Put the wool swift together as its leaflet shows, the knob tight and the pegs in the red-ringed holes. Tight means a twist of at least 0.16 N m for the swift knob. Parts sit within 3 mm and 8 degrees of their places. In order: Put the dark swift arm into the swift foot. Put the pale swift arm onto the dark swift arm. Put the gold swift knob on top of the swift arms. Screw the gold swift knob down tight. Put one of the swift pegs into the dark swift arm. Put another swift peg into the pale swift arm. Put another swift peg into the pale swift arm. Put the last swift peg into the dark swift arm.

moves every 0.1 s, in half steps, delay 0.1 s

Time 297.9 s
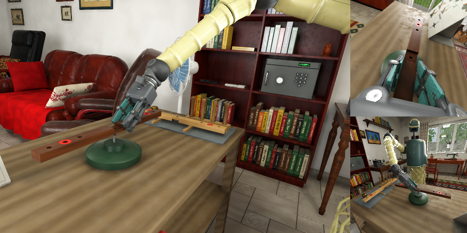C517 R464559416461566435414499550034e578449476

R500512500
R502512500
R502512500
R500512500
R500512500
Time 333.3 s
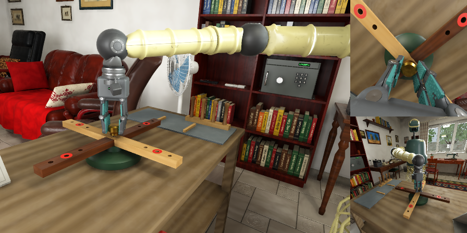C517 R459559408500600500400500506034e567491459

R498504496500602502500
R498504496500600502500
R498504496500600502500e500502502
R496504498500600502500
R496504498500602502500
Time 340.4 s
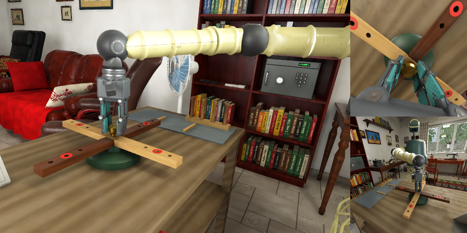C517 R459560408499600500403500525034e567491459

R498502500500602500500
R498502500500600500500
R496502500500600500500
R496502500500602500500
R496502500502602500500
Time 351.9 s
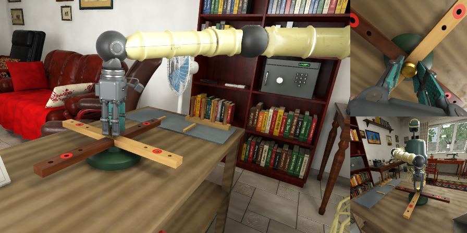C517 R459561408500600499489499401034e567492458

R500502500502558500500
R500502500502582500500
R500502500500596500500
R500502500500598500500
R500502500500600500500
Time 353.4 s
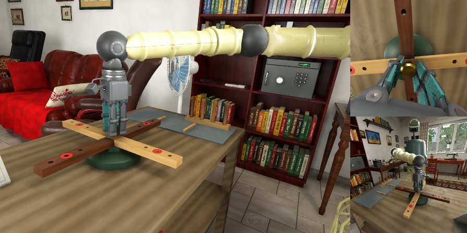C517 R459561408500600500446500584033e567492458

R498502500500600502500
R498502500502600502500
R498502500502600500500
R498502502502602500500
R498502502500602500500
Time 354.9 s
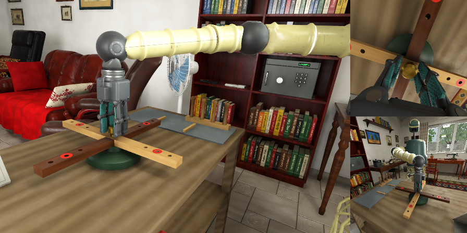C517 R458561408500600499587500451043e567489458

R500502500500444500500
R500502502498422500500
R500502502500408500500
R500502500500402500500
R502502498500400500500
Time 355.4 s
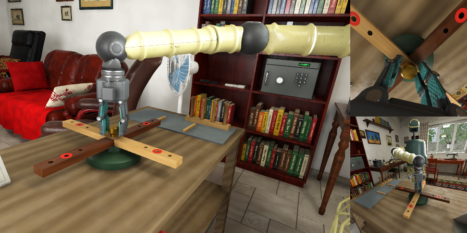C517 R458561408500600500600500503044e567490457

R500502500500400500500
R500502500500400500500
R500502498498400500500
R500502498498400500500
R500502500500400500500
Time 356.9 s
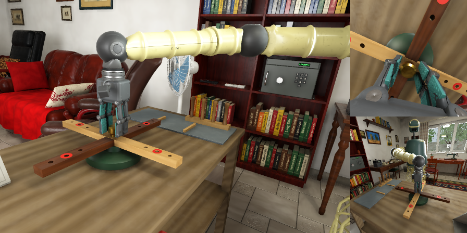C517 R458561408499600500404499529044e567491458

R500502498500400500500
R500500498500400498500
R500500500500402498500
R500502500500400500500
R500502500500400500500
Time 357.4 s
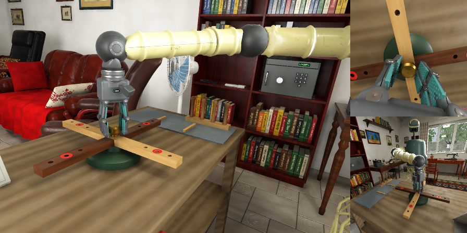C517 R458561408500600500420500440044e567492458

R500502500500408500500
R500502500500418500477
R500502500500442500500
R500502500500472500500
hold
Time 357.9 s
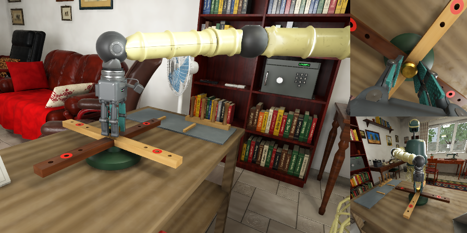C517 R458561408500600500485500401034e567492458

hold
R500502500500506500500
R500502500500528500500
R500502500500556500500
R500502500500580500500
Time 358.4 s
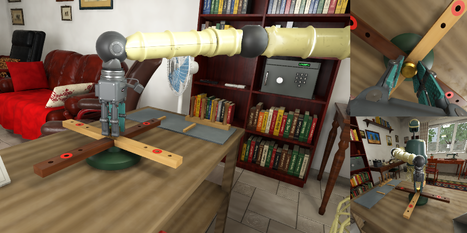C517 R458561408500600500480500402033e567492458

R500502500500594500500
R500502500500602500500
R500502500500602500500
R500502500500602500500
R500502500500604500500
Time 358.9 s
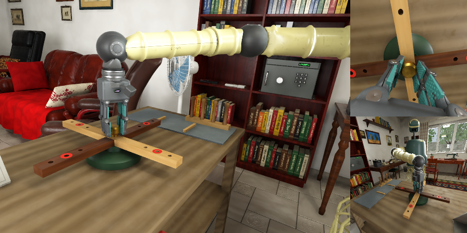C517 R459561408500600500413500451033e567492458

R500502498500604500500e498502498
R498502498502604500500
R498502498500602500500
R498502498500604500500
R498502500500604500500
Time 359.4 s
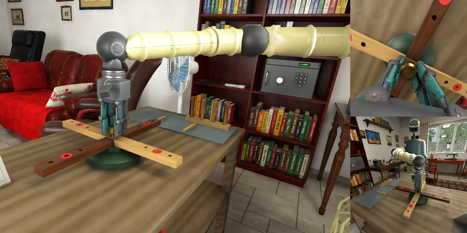C517 R459561408500600500411500545033e567492458

R498502500500604502500
R496502500500604502500
R496502500500604500500
R496502500502604500500
R496502500502604502500
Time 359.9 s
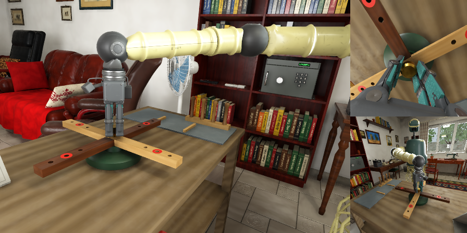C517 R459561408500600500486500599033e567491458

R496502500502604502500
R496502502500604502500
R496502502500604502500
R496502502502604500500
R496502502502604500500
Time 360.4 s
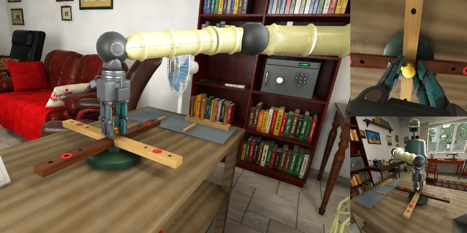C517 R459561408500600500574500567033e567490458

R498502502502600500500
R498502502502594500500
R498502502502586500500
R498502502502572500500
R498502502502556500500
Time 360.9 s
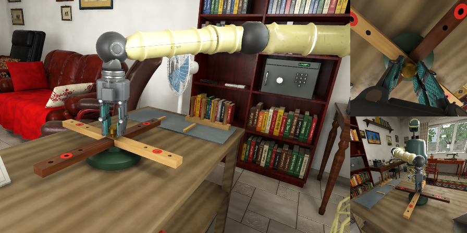C517 R459561407500600500599500483033e567489457

R498502502500540500500
R498502504500528500500
R498502504500516500500
hold
hold
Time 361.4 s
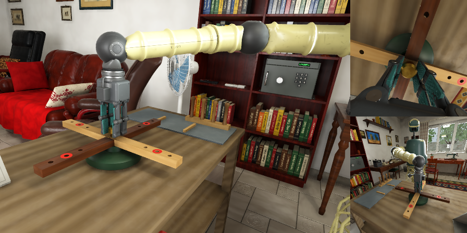C517 R459561408500600500587500450033e567489457

R500502502500512500500
R500502502500526500500
R500502502500530500500
R500502502502530500500
R500502502502526500500
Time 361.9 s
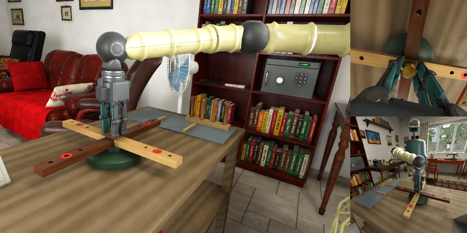C517 R459561408500600499578500438033e567489457

R500502502500522500500
hold
hold
hold
R500502500500502500518
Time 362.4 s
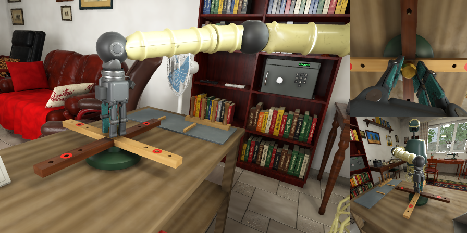C517 R459561408500600500568500427033e567489457

hold
hold
hold
hold
hold
R500478500
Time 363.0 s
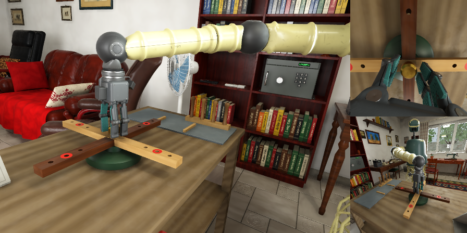C517 R459561408500600500568500426051e567489457

R502454502502498500500
R519440512506490501500e509462535
R540446523510480503500e518456563
R564462541514466505500
R585482553518454504500
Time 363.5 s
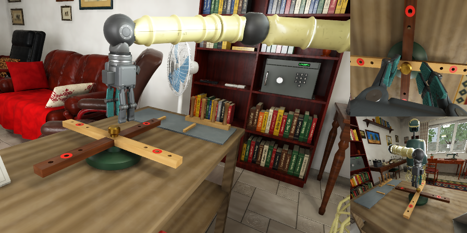C517 R464549411497600505575506434051e569481465

R595492558522448504500
R598492560524448504500
R596494560524448504500
R596494560522448502500
R598494560522448502500
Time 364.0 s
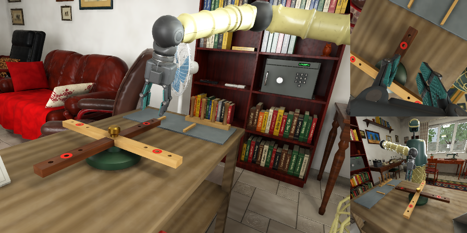C517 R490546427484596523596521479051e582466492

R597492558524448504500
R597494558524448504500e569454574
R595494556522450504500
R595494558522448504500
R595494558524448504500
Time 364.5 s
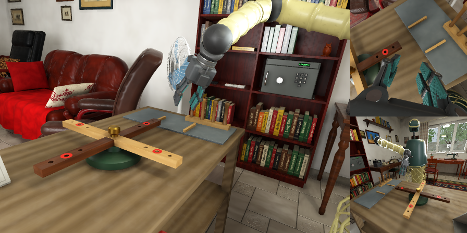C517 R516544442466588531592525530051e600454513

R595494556524450504500
R595492556524450504500
R595492556522450504500
R593494556522450504500
R593494556522450504500
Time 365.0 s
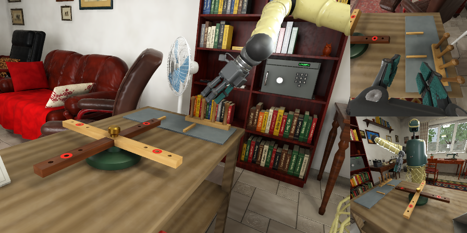C517 R541541457446579529565517574051e625444531

R593496554522450504500
R585502551520456504500
R574512546516464505488
R560524541512472503500
R546538538510480501500
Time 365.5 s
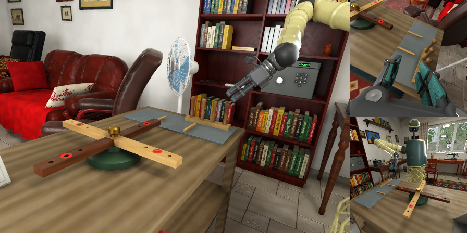C517 R564541471432571518529503596040e659443547

R533550531
R525558528502498500500
R520562524
R518558524
R518552523
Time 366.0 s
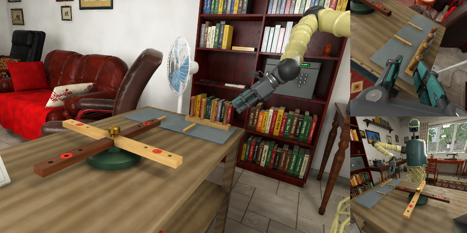C517 R572555479431570516522500597039e673454553

R514544517
R509530509
R505520506
hold
hold
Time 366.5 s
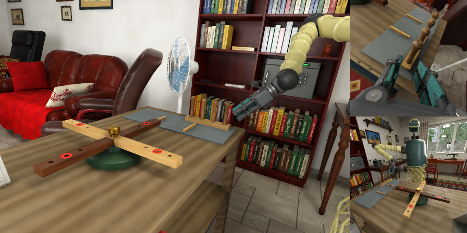C517 R575564483431570516523500597039e677462555

R500502498
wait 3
R488506503500500500492
R476510506
R463514509
R457516512
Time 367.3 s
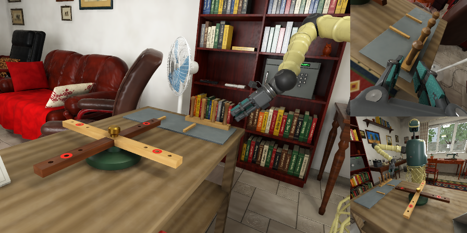C517 R572565484431570516523500597032e675462555

R461516511
R469514509
R478510506
R486506503
R494502499
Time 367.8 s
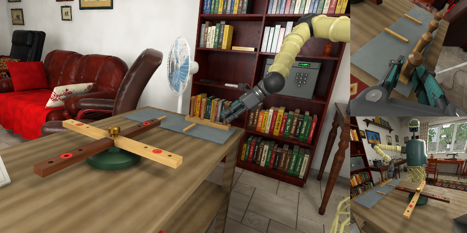C517 R563568487431571516523500597031e668463554

R498502498
hold
R500502500500500500468
hold
hold
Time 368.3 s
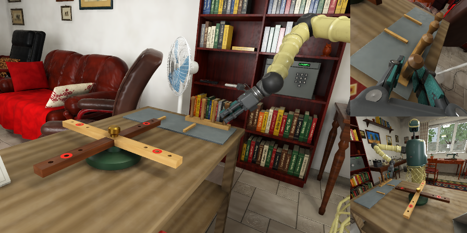C517 R562568487431570516523500597028e667463554

R500502498
hold
hold
R500492498
R500478498
R500458500
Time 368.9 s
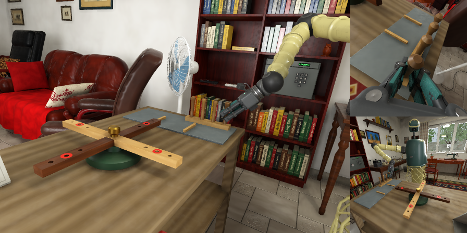C517 R562567487431570516523500597014e667463554

R496442498
R485442487
R469450473500498500500
R448468452500496498500
R432480438500494500500
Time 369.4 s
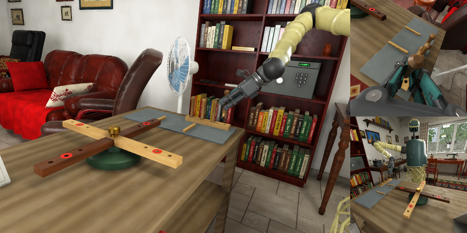C517 R558553483431570515522500598014e667452552

R424488430500492500500
R419490427500492500500
R419490425500492500500
R419490425500492502500
R419490427500492502500
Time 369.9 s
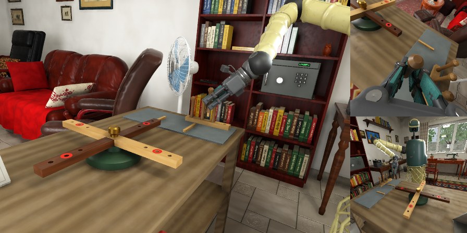C517 R537549464430571511515500599014e640446540

R419490427500492502500
R421490427500492500500
R419490425500492500500
R419490427500492502500
R421490429500494502500
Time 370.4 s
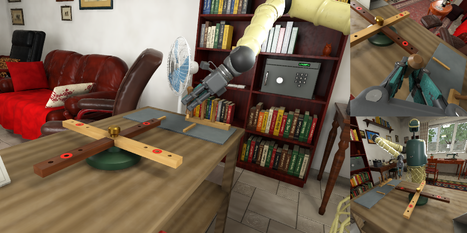C517 R515546444430571506508500600014e617444525

R421492429498494500500
R421490427498492500500
R421490427500492502500
R419490427500492502500e443492427
R419490429500492502500
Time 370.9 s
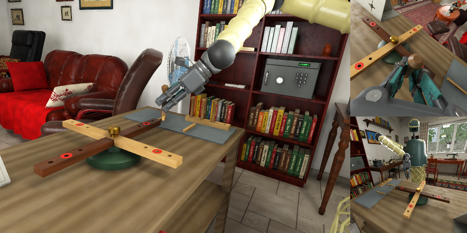C517 R493543424429571501502500600014e599443507

R419488429500492500500
R421490429500492500500
R419490429500492502500
R419490429500494502500
R419490429500494502500
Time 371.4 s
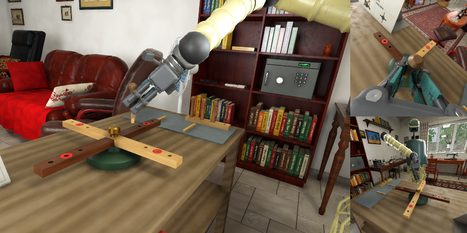C517 R471540405430571496495500600014e585444487

R419490429500492502500
R421490429500492502500
R424494432500494502500
R428500438500494502500
R437508447
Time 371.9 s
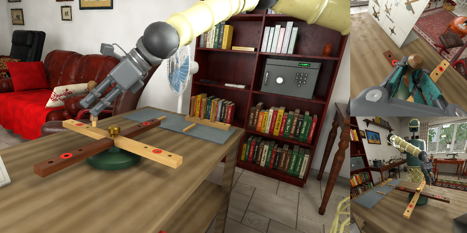C517 R450538385430571492488500599014e574450465

R448514456500496502500
R459526463
R465532471
R472532478
R479526486
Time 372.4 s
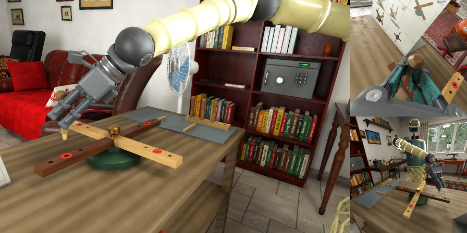C517 R437543373430571490486500599014e567462450

R485520493
R493514495
hold
R500502500
hold
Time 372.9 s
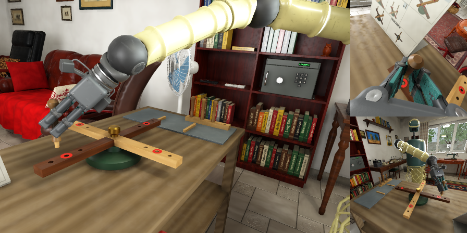C517 R435547371430571490486500599014e566468445

hold
hold
R508508503
R517516507
R519520508
R519522508e502504520
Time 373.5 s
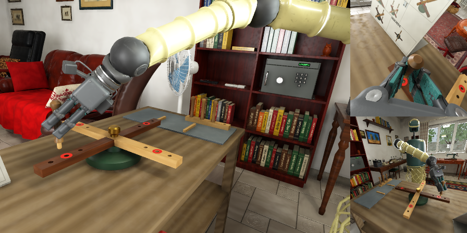C517 R436548372430570490486500599014e566467446

R512520503e502518522
R506516499e499524516
hold
hold
hold
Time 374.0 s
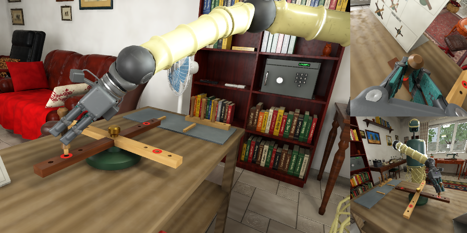C517 R439552373430571490486500599014e566471450

hold
hold
R500504502
R500506502
R500510500
R500512500
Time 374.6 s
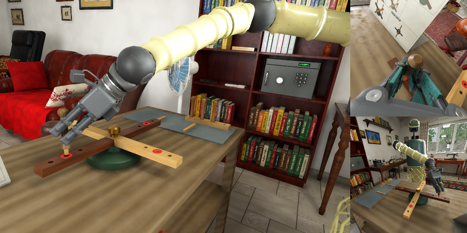C517 R439552373430571490486500599014e566471450

R502512498
R502512500
R500514500
R500516502
R500514500
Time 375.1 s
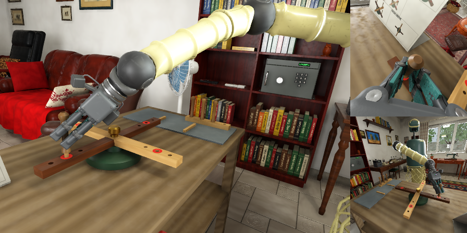C517 R439555373430570490486500599014e566473450

R502512500
hold
R500504500
hold
hold
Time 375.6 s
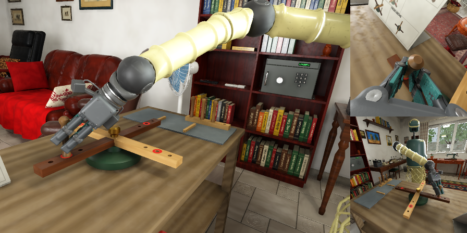C517 R439557373430571490486500599014e566474450

R500502500500500500536
hold
hold
hold
hold
